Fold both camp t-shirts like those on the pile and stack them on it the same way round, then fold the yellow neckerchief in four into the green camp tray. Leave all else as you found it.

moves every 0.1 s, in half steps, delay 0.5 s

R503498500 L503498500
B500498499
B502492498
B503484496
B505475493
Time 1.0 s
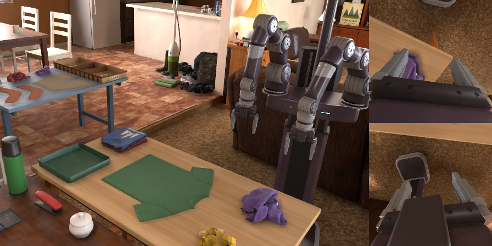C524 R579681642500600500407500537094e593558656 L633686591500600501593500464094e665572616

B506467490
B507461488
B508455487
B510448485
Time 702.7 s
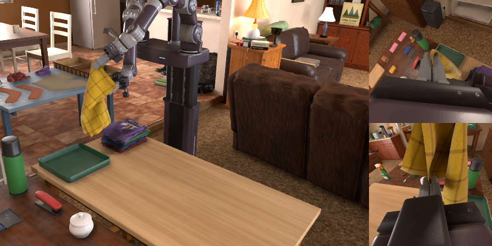C524 R417635628470517406405500531006e435566717 L406609628425564485516540590007e482533685

hold
R500498503
hold
hold
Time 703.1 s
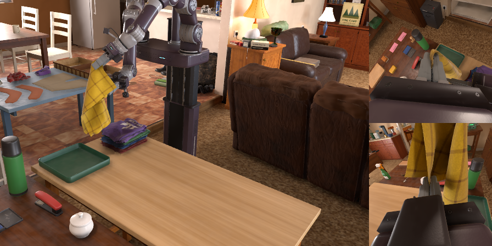C524 R417635628470517406405500531006e435566717 L406609628425564485516540590007e482533685

R501498504500498500513
hold
hold
hold
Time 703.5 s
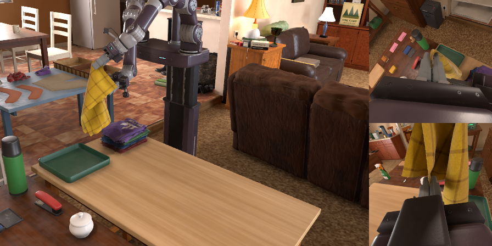C524 R417635628470517406405500531006e435566717 L406609628425564485516540590007e482533685

R500496503500502500506
hold
R500498503498500501507
hold
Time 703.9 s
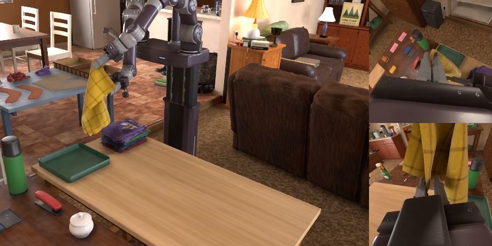C524 R417635628470517406405500530019e435566717 L406608627425564485516540590007e482533685

R500498507500500500503
R502496509
R503496510500500500503
R505496514
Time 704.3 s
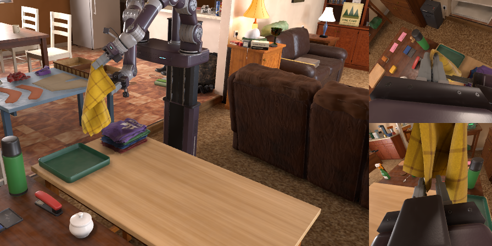C524 R417635628470517406405500531032e435566717 L406608627425564485516540590007e482533685

R505496516
R503496518 L500498503500498500500
R505494516500502500505 L500498503501496502500
R506494518 L498496501502494503500
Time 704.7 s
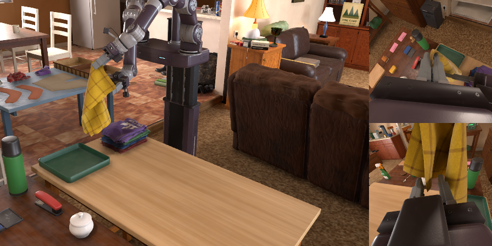C524 R417635629470517406405500531038e435566717 L406608627425564485516540590007e482533685

R504496519 L498496501504492505500
R504494519 L498498501505490506500
R505494516500500500505 L497498500504488509500
R503494515500502500500 L497498500504486509500
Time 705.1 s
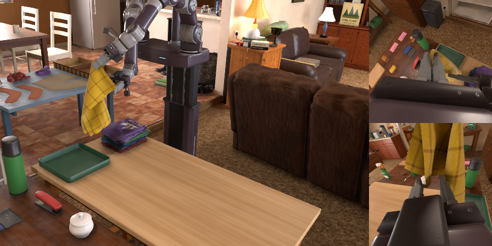C524 R418635632470517406405500531043e436564718 L406608627425564485515540591007e482533685

R502496516502504499500 L497496500506484511500
R502496516502504499500 L497498500506484511500
R501494512502504499505 L496498498508482511500
R500494507502504499500 L498498497508480511500
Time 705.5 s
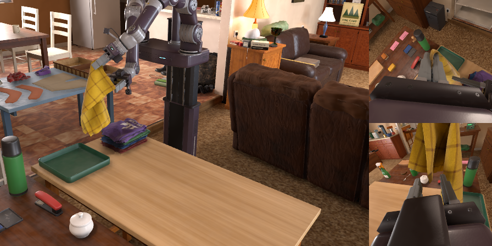C524 R419634636469518407405499531048e437562719 L405608627423561481507537593007e482534685

R498498507502506499503 L498498497507480512500
R498498507503506500500 L498496497507480512500
R498496504503506500500 L498498497509480513500
R498496504503506498500 L498498497509480513500
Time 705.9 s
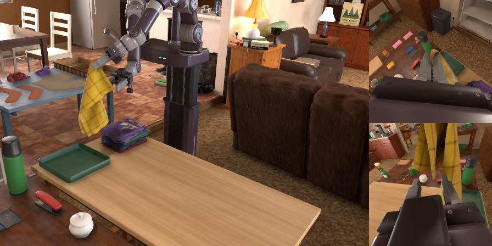C524 R420633638467519408406500534053e438560720 L405608626421556475493533594007e482535687

R498496504503506498503 L498498497507480512500
R497496502503508498500 L498496497508480511500
R497496502502508499500 L498498497509480513500
R498496504503506500500 L498498497509478513500
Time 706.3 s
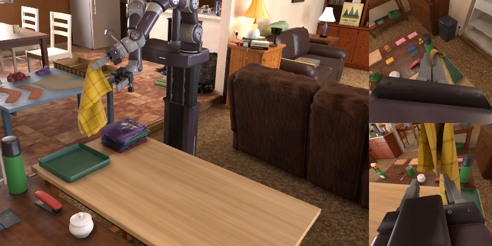C524 R419633639463521409407499537056e440559721 L404608624421551466476526594007e482536689

R496496505504506499500 L498498497510480510500
R496496505503508498500 L499498498509480508500
R498496504503508498500 L499498498509480508500
R498496504502506499500 L499500498509482508500
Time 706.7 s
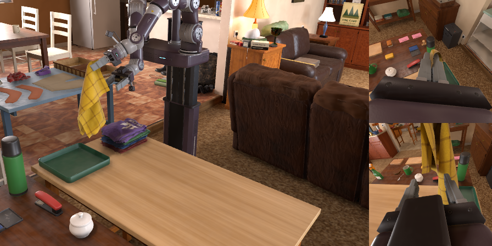C524 R419633639459524412409500542059e441558721 L404608623422546457460516590007e482539691

R497496502502506499500 L498498497509484508500
R497496502503506498500 L499498498509484508500
R498498504503506498500 L499498498508484507500
R499498506503506500500 L499500498506484505500
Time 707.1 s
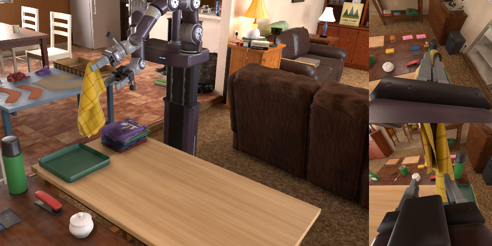C524 R418632640455526415412500547059e442557721 L403608621426543449445506583007e482541694

R498496504503504500500 L500498500505486506500
R498496504502504499500 L501498502505490506500
R498496504 L500498500506492505500
R498498504500504500500 L500498500505492504500
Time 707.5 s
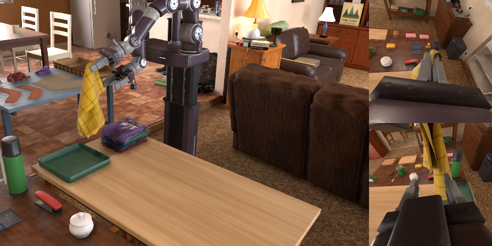C524 R418632640452529417414500551059e443556721 L403609620430543442435496576007e481543695

L498498501502492503500
R500498503502502499500
L500498503500498500500
hold
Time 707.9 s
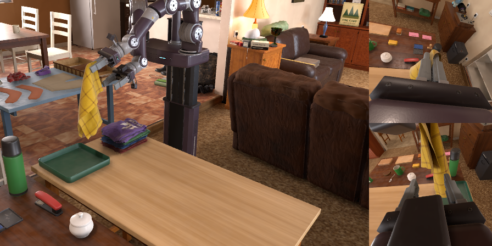C524 R417632640449530419415500553059e444555721 L403609619434542438428489569007e480545697

hold
hold
hold
L501498504
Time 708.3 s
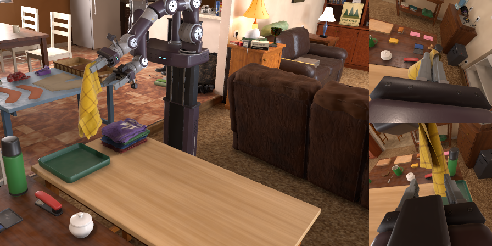C524 R417632640448531421416500555059e444555721 L403609619436542436426487566007e480546698

R498498504
hold
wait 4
R496500501498490501500
R493500498497482500497
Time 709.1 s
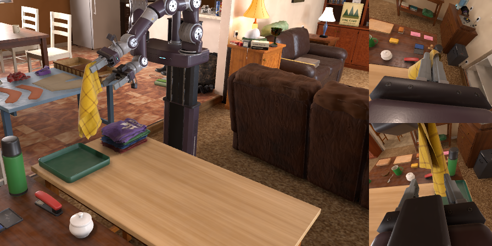C524 R417632640448531421416499555059e444555721 L403609619436542436426487566007e480546698

R490500497497480500500
R489502498497478500500
R490504500499478498500
R492500499499478498497 L501498504
R492500499497478500500
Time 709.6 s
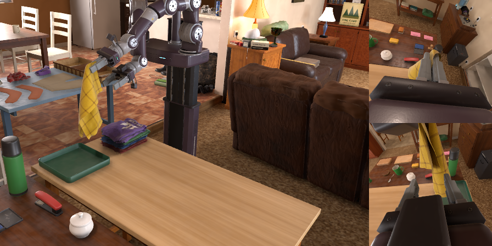C524 R417632640450531419415499552059e443555721 L403609619436542436426487566007e480546698

R490500497497480500500
R490502497499480498500
R492502499499478498497
R492500499497478500500
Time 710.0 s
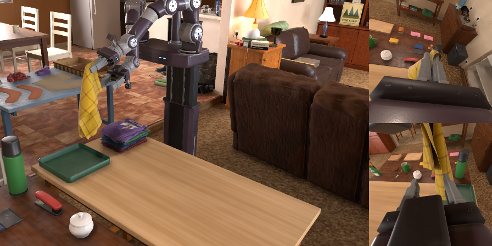C524 R414633638465530411407500537053e434555722 L403609619436542436426487566007e480546698

R492500499497478500500
R492500499497478500500
R492500499497480500496
R491500502498480501500
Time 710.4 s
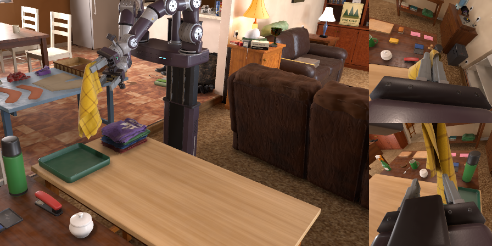C524 R412633637479529406402501522050e427556722 L403609619436542436426487566007e480546698

R492500499497478500500
R492498499497478500500
R493500500497478500497
R493500500497478500500
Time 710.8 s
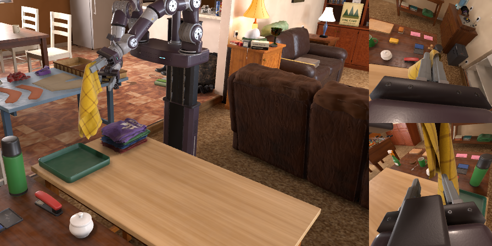C524 R410634636495527404400501506046e420558723 L403609619436542436426487566007e480546698

R491502502499480498500
R491500502499480498500
R493498500498480501500
R496500501498488501500
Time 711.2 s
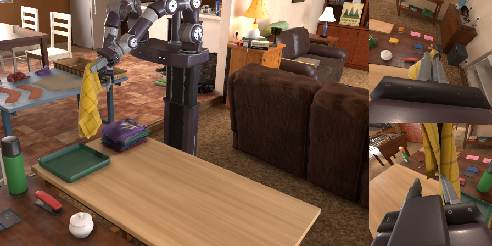C524 R408634636508526404400500492046e414559723 L403609619436542436426487566007e480546698

hold
hold
R502496503
R502498503500500500507
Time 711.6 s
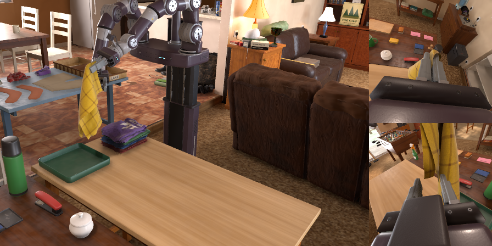C524 R406635635523524406403501477043e407562723 L403609619436542436426487566007e480545698

R506498498
R511498492500500500507
R512498489
R512498489
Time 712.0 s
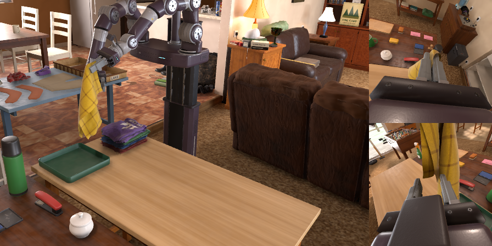C524 R405635635528524407404500471043e405564723 L402609619436542436426487566007e480545698

R510498490
R507500490
R506500488
R505500486
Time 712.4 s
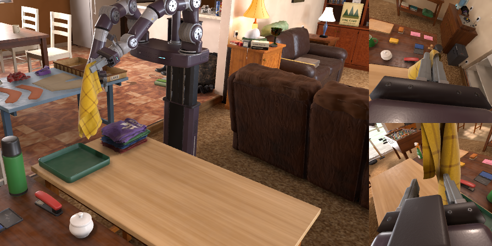C524 R406635634528524407404500471057e406564722 L402609619436542436426487566007e480546698

R505502486
R505502486
R505502486
R505500486500500500497
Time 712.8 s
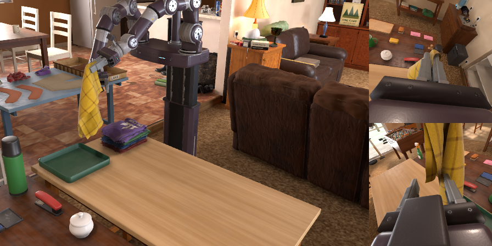C524 R408635631528524407404500471057e408565721 L403609619436542436426487566007e480545698

R505500486
R504502489
R503502488
R503502488
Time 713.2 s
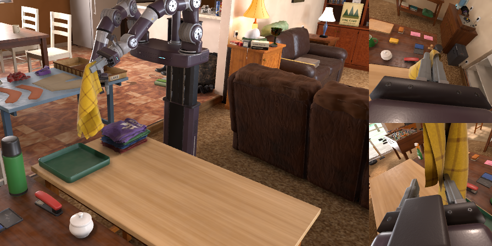C524 R409636627528524407404500471057e409567719 L403609619436542436426487566007e480545698

R503502488
R504502489
R504500495
hold
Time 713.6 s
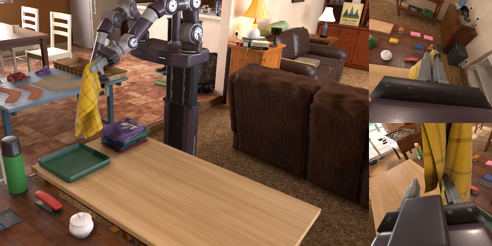C524 R410637624528524407404500471054e410570718 L403609619436542436426487566007e480545698

hold
hold
hold
hold
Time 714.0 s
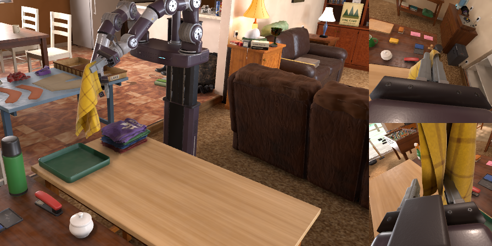C524 R410638621528524407404500471054e410572717 L403609619436542436426487566007e480545698

hold
R500498503500500500504
R497498502500500500508
R495498504
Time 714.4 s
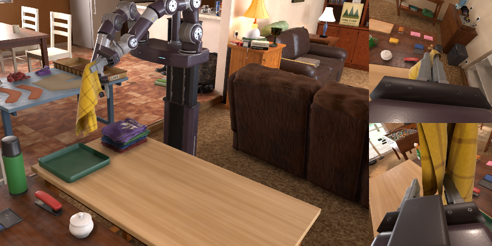C524 R411637620528524407404500471054e410572717 L403609619436542436426487566007e480545698

R496498505498500501505
R498498504
R498496504500500500500
hold
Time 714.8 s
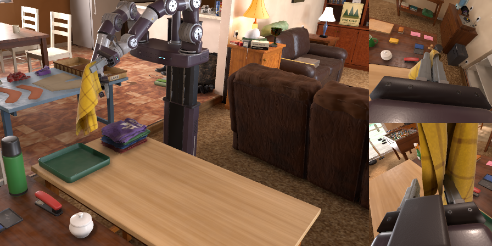C524 R410637620528524407404500471062e410572717 L403609619436542436426487566007e480545698

R500498503
hold
hold
hold
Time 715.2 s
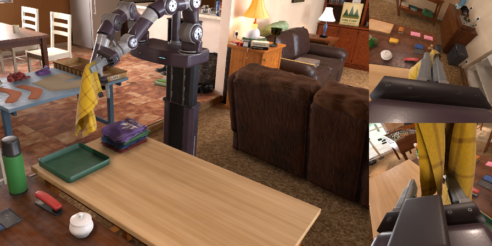C524 R410637620528524407404500471067e410572717 L403609619436542436426487566007e480545698

hold
hold
R501498502500500500491
hold
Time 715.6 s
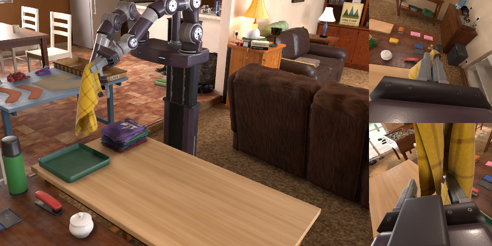C524 R409637621528524407404500471067e409572717 L403609619436542436426487566007e480545698

hold
R501498504
R501498504500500500490
hold
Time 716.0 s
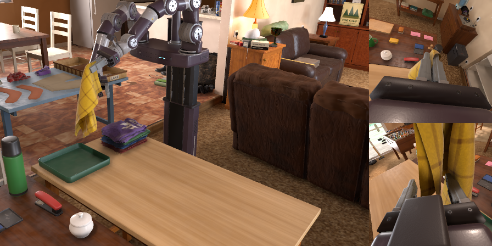C524 R409637621528524407404500471067e409572717 L403609619436542436426487566007e480545698

R501496502500500500491
hold
hold
R501498504500500500490
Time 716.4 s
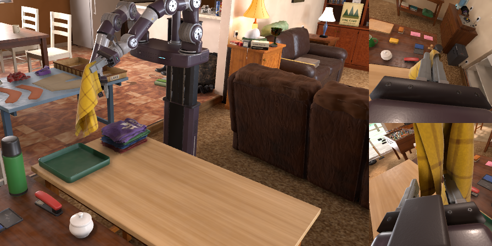C524 R409637621528524407404500471058e409572717 L403609619436542436426487566007e480545698

hold
R501498502
R501498502498500501490
hold
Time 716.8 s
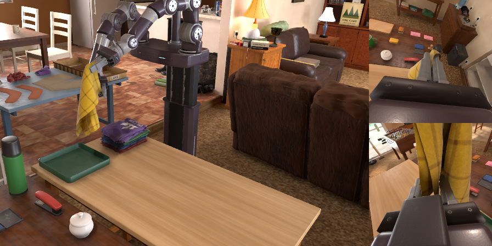C524 R409637621528524407404500471039e409572717 L403609619436542436426487566007e480545698

hold
R501498502500500500491
hold
hold
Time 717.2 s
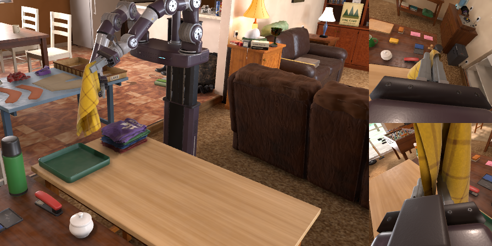C524 R409637621528524407404500471029e409572717 L403609619436542436426487566007e480545698

R501498504500500500495
R501498504500500500495
hold
hold
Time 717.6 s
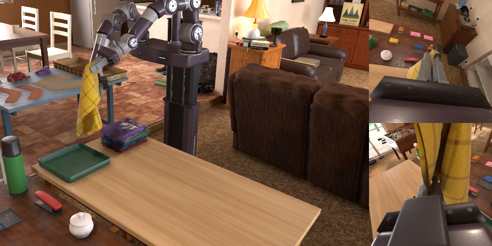C524 R409637621528524407404499471009e409572717 L403609619436542436426487566007e480545698

hold
hold
hold
hold
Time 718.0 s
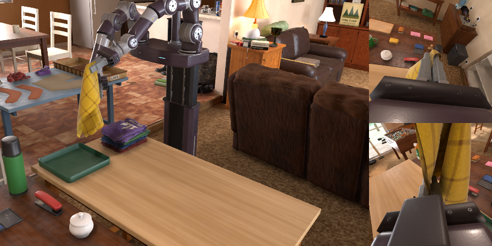C524 R409637621528524407404500471007e409572717 L403609619436542436426487566007e480545698

hold
hold
hold
hold
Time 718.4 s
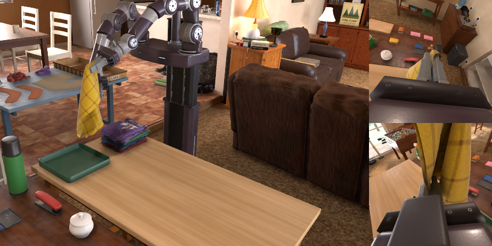C524 R409637621528524407404500471007e409572717 L403609619436542436426487566007e480545698

hold
hold
hold
hold
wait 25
